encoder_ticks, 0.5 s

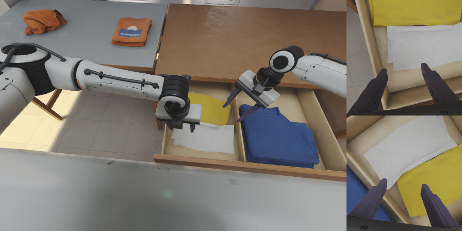R joints 68 46 -84 89 86 -74 -94, 476 -208 146, -6 21 -98, 72 69 10, 70. L joints 73 18 -98 107 63 -76 89, 384 -2 147, 13 -10 -99, -7 -99 9, 69. Torso joints 371. Base. Head 6 60. Camera 136 6 668, 50 5 -87, 10 -100 0
2825,2571,1088,3059,3031,1205,984,70,2881,2258,928,3266,2761,1180,3061,69,371,0,0,2048,2112,2732

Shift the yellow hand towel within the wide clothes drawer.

2842,2545,1065,3035,3051,1198,935,70,2878,2222,925,3242,2758,1169,3069,69,371,0,0,2048,2111,2732
